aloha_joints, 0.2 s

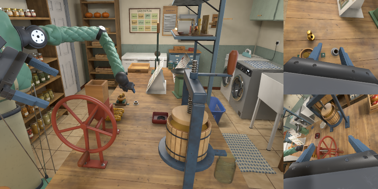R joints 77 54 -67 115 -93 50 32, 783 -111 486, 42 69 -59, 58 -70 -41, 110. L joints 9 92 -45 119 -137 91 142, 448 722 118, -12 67 -73, 98 18 -1, 56. Torso joints 883. Base. Camera 1234 -358 650, -49 78 -39, 85 53 -1
[0.154, 1.602, -0.780, 2.082, -2.395, 1.582, 2.480, 0.51, 1.346, 0.936, -1.172, 2.015, -1.628, 0.874, 0.564, 1.00, 0.883, 0.000, 0.000, 0.000]

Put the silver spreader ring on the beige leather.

[0.169, 1.538, -0.760, 1.988, -2.404, 1.556, 2.411, 0.51, 1.346, 0.939, -1.171, 2.018, -1.626, 0.873, 0.564, 1.00, 0.883, 0.000, 0.000, 0.000]
